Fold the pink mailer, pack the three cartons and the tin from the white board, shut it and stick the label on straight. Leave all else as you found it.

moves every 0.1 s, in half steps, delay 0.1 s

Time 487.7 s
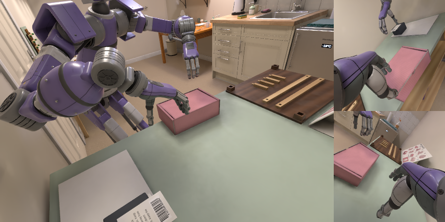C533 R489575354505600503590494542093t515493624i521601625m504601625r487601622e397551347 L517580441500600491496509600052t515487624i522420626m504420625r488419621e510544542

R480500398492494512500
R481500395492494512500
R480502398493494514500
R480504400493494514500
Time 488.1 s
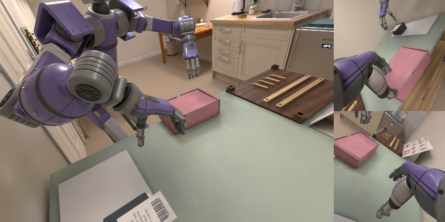C533 R485575332496600498588504547093t515493624i521601625m504601625r487601622e402547345 L517580441500600491496509600052t515487624i522420626m504420625r488419621e510544542

R480510400492494512500
R483518401490494513500
R481524402490494513500
R484526409492494512500
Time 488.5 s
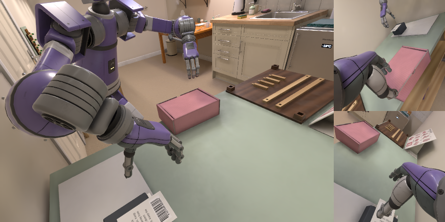C533 R480577311488599494585514551093t515493624i521601625m504601625r487601622e413542344 L517580441500600491496509600052t515487624i522420626m504420625r488419621e510544542

R489518442492496508500
R496508476
hold
hold
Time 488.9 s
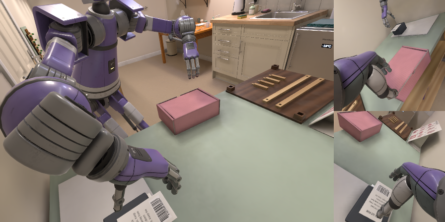C533 R478580298483598490583520553093t515493624i521601625m504601625r487601622e423536344 L517580441500600491496509600052t515487624i522420626m504420625r488419621e510544542

R500524500
R500546500
R499558498
R499554498
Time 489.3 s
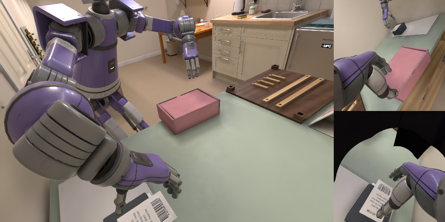C533 R478585298482598489583521552093t515493624i521601625m504601625r487601622e423538345 L517580441500600491496509600052t515487624i522420626m504420625r488419621e510544542

R500548500
R500540500
R499532498
R497526497
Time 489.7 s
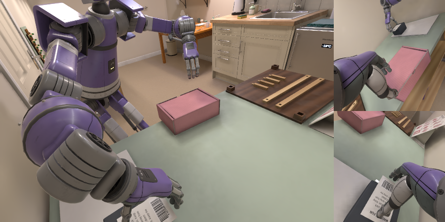C533 R477595298482598489583521552093t515493624i521601625m504601625r487601622e425541346 L517580441500600491496509600052t515487624i522420626m504420625r488419621e510544542

R491516495
R489506494
R493500494
hold
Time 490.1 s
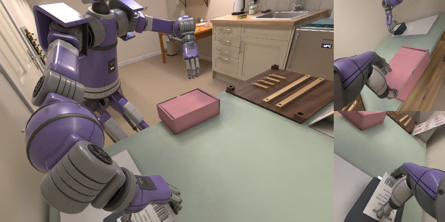C533 R476598297483598489583521552094t515493624i521603625m504601625r487601622e425542346 L517580441500600491496509600052t515487624i522420626m504420625r488419621e510544542

Ri500496501
R497500499
Rt500504500m500497500r500497500
R500498500t500506500i500498501m500495500r500495500
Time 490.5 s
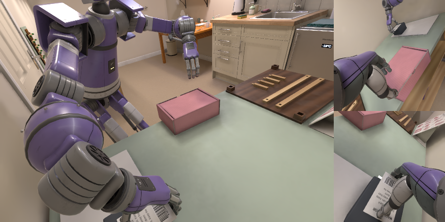C533 R476598297482598489583521552094t515493624i521603625m504601625r487601622e425542346 L517580441500600491496509600052t515487624i522420626m504420625r488419621e510544542

R500494500m500495500r500495500
R501492502t499505500m500495500r500495500
R501494502t499506500i500499500m500495500r500495500
R501494502t500506500m500495500r500495500
